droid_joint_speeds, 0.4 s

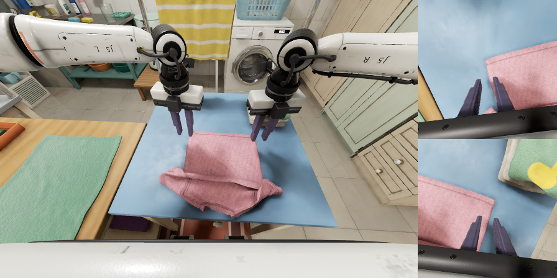R joints 106 40 -104 106 -79 83 59, 441 -169 861, -1 0 -100, 8 -100 0, 28. L joints 105 24 -104 94 -76 82 57, 463 82 862, -1 0 -100, -18 -98 0, 28. Torso joints 265. Base. Head 0 52. Camera 145 0 1227, 61 0 -79, 0 -100 0

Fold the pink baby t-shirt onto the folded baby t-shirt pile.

[-0.04, -0.16, 0.00, -0.36, 0.03, 0.01, 0.19, 0.78, -0.04, -0.24, -0.01, -0.44, 0.05, 0.03, -0.06, 0.78, 0.000, 0.000, 0.000, 0.000, 0.00, 0.00]
